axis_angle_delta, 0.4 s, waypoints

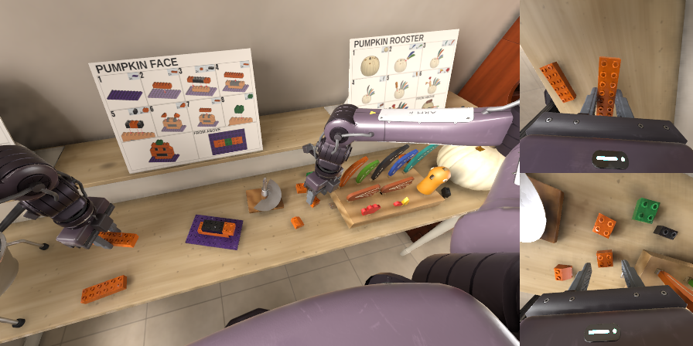R 417 -334 46, 0 0 -100, 27 -96 0, 56. L 475 276 71, 0 0 -100, 91 -41 0, 31. Base. Camera 128 -27 607, 61 -22 -76, -34 -94 0

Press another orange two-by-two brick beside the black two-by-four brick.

right position: 0.1 0.2 0.0; rotation: 0.04 -0.23 0.97 1.0
left position: 0.0 0.2 0.0; rotation: -0.04 0.12 0.99 0.9; gripper: 0.0
base: 0.0 0.0 0.0
